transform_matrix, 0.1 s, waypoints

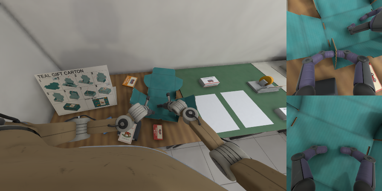R 487 -49 1, 50 26 -82, 44 -90 -2, 31, tips 0 -25 127, 0 22 127. L 380 64 65, 53 -10 -84, -17 -99 1, 0, tips 0 9 130, 0 -7 129. Base. Head 14 55. Camera 83 18 658, 56 14 -82, 24 -97 0
right matrix: 0.746 0.436 0.504 0.487 0.351 -0.900 0.259 -0.049 0.566 -0.016 -0.824 0.001; gripper: 0.031; thumb: 0.000 -0.025 0.127; index: 0.000 0.022 0.127
left matrix: 0.830 -0.166 0.532 0.380 -0.136 -0.986 -0.096 0.064 0.540 0.007 -0.841 0.065; gripper: 0.000; thumb: 0.000 0.009 0.130; index: 0.000 -0.007 0.129
base: 0.000 0.000 0.000
head: 0.245 0.959

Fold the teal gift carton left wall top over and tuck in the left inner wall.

right matrix: 0.746 0.438 0.501 0.483 0.356 -0.899 0.255 -0.051 0.563 -0.012 -0.827 -0.007; gripper: 0.039; thumb: 0.000 -0.028 0.130; index: 0.000 0.027 0.130
left matrix: 0.821 -0.144 0.552 0.400 -0.109 -0.989 -0.096 0.063 0.560 0.019 -0.828 0.063; thumb: 0.000 -0.004 0.119; index: 0.000 0.015 0.114
base: 0.000 0.000 -0.001
head: 0.240 0.955
